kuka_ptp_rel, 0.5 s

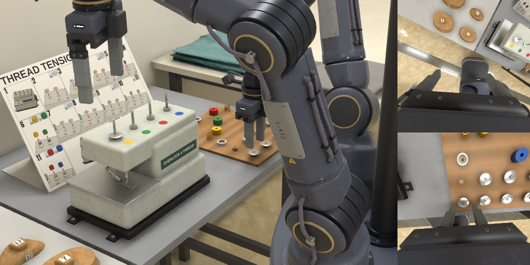R joints 9 12 -23 126 -22 34 6, 301 -366 55, 0 0 -100, -35 -94 0, 40. L joints -16 14 4 62 -21 110 14, 425 222 430, 0 0 -100, 0 -100 0, 110. Torso joints 399. Base. Camera -12 1118 808, 27 -86 -43, -96 -28 -3

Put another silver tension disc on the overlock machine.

R: PTP_REL {A1 0.03, A2 0.85, A3 0.09, A4 -0.08, A5 0.11, A6 -0.70, A7 0.23}
